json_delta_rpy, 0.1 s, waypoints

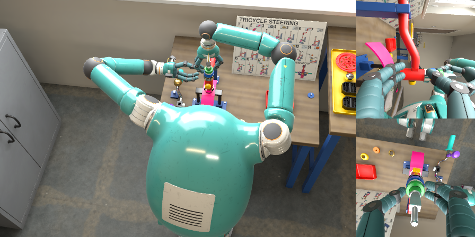R 434 92 312, 0 0 -100, -32 95 -1, 37, tips 0 -28 145, 12 27 146, -12 26 146. L 468 164 222, 14 -99 0, 0 0 100, 42, tips 0 30 146, 12 -29 146, -12 -29 146. Base. Camera -630 -194 1704, 48 21 -85, 29 -95 -7

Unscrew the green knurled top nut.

{"right": {"position": {"x": 0.1, "y": -0.2, "z": 0.3}, "rotation": {"roll": 0.4, "pitch": 0.2, "yaw": -55.2}, "grip": 0.29, "thumb": {"thumb_x": 0.0, "thumb_y": 1.5, "thumb_z": -0.1}, "index": {"index_x": 0.0, "index_y": -0.2, "index_z": -0.1}, "middle": {"middle_x": 0.0, "middle_y": 0.2, "middle_z": 0.0}}, "left": {"position": {"x": 0.1, "y": 0.9, "z": 0.1}, "grip": 0.33, "thumb": {"thumb_x": 0.0, "thumb_y": 0.0, "thumb_z": 0.1}, "index": {"index_x": 0.0, "index_y": -0.2, "index_z": 0.0}, "middle": {"middle_x": 0.0, "middle_y": -0.2, "middle_z": 0.0}}, "base": {"forward": -0.4, "left": -0.2, "turn_left": 0.0}}
